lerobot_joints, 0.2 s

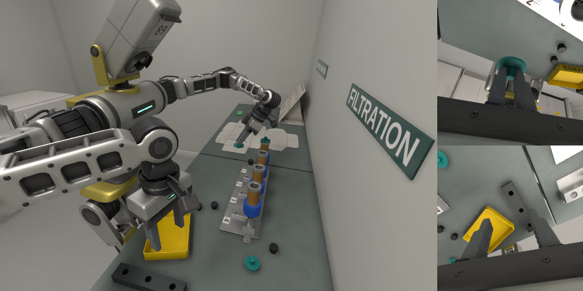R joints 112 72 -102 123 -79 94 65, 351 -290 243, 0 0 -100, -25 -97 0, 55. L joints 102 49 -106 93 -57 99 59, 381 225 213, -49 -14 -86, 28 -96 0, 13. Torso joints 416. Base. Camera 534 -532 594, -27 84 -46, 95 31 1
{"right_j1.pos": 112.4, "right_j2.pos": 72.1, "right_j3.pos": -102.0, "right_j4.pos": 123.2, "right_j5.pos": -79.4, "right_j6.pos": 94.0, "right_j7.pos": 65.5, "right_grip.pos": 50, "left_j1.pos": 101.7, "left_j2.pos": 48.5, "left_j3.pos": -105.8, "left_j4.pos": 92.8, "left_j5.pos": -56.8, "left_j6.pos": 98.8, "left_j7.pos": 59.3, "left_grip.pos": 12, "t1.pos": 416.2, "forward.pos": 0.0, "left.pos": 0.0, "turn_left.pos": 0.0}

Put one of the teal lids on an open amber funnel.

{"right_j1.pos": 112.4, "right_j2.pos": 72.1, "right_j3.pos": -102.1, "right_j4.pos": 123.2, "right_j5.pos": -79.4, "right_j6.pos": 94.0, "right_j7.pos": 65.5, "right_grip.pos": 50, "left_j1.pos": 101.4, "left_j2.pos": 41.6, "left_j3.pos": -104.1, "left_j4.pos": 77.8, "left_j5.pos": -54.6, "left_j6.pos": 101.0, "left_j7.pos": 60.1, "left_grip.pos": 7, "t1.pos": 416.2, "forward.pos": 0.0, "left.pos": 0.0, "turn_left.pos": 0.0}
